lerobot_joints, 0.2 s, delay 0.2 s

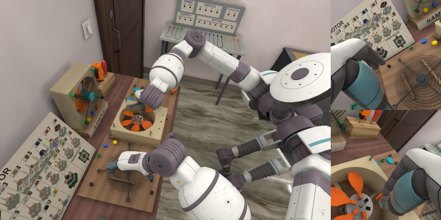R joints 148 31 -109 93 83 -115 135, 795 -207 963, -4 -8 -100, 12 -99 7, 0, tips 21 46 153, 24 69 155, 9 56 79. L joints 133 45 -79 94 77 -72 30, 863 165 1017, 0 0 -100, -94 34 0, 119, tips 22 14 152, 30 -130 154, 6 -130 154. Torso joints 271. Base. Camera 860 443 1697, -20 -64 -74, -98 17 11
{"right_j1.pos": 148.5, "right_j2.pos": 31.0, "right_j3.pos": -109.1, "right_j4.pos": 92.7, "right_j5.pos": 82.8, "right_j6.pos": -115.0, "right_j7.pos": 135.4, "right_grip.pos": 0, "right_thumb_x.pos": 21.4, "right_thumb_y.pos": 46.1, "right_thumb_z.pos": 152.8, "right_index_x.pos": 24.4, "right_index_y.pos": 69.4, "right_index_z.pos": 154.9, "right_middle_x.pos": 8.8, "right_middle_y.pos": 55.5, "right_middle_z.pos": 78.6, "left_j1.pos": 132.9, "left_j2.pos": 45.3, "left_j3.pos": -79.4, "left_j4.pos": 94.2, "left_j5.pos": 77.1, "left_j6.pos": -72.4, "left_j7.pos": 30.3, "left_grip.pos": 100, "left_thumb_x.pos": 21.5, "left_thumb_y.pos": 13.6, "left_thumb_z.pos": 151.9, "left_index_x.pos": 29.9, "left_index_y.pos": -129.7, "left_index_z.pos": 153.6, "left_middle_x.pos": 5.8, "left_middle_y.pos": -130.2, "left_middle_z.pos": 154.5, "t1.pos": 270.8, "forward.pos": 0.0, "left.pos": 0.0, "turn_left.pos": 0.0}

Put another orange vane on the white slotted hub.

{"right_j1.pos": 150.5, "right_j2.pos": 27.8, "right_j3.pos": -115.3, "right_j4.pos": 91.4, "right_j5.pos": 87.8, "right_j6.pos": -110.9, "right_j7.pos": 139.2, "right_grip.pos": 0, "right_thumb_x.pos": 22.3, "right_thumb_y.pos": 55.1, "right_thumb_z.pos": 150.7, "right_index_x.pos": 26.2, "right_index_y.pos": 60.3, "right_index_z.pos": 152.5, "right_middle_x.pos": 8.8, "right_middle_y.pos": 55.6, "right_middle_z.pos": 78.5, "left_j1.pos": 132.8, "left_j2.pos": 45.3, "left_j3.pos": -79.3, "left_j4.pos": 94.2, "left_j5.pos": 77.1, "left_j6.pos": -72.3, "left_j7.pos": 30.3, "left_grip.pos": 100, "left_thumb_x.pos": 21.5, "left_thumb_y.pos": 13.6, "left_thumb_z.pos": 151.9, "left_index_x.pos": 29.9, "left_index_y.pos": -129.7, "left_index_z.pos": 153.6, "left_middle_x.pos": 5.8, "left_middle_y.pos": -130.2, "left_middle_z.pos": 154.5, "t1.pos": 270.8, "forward.pos": 0.0, "left.pos": -0.1, "turn_left.pos": 0.0}
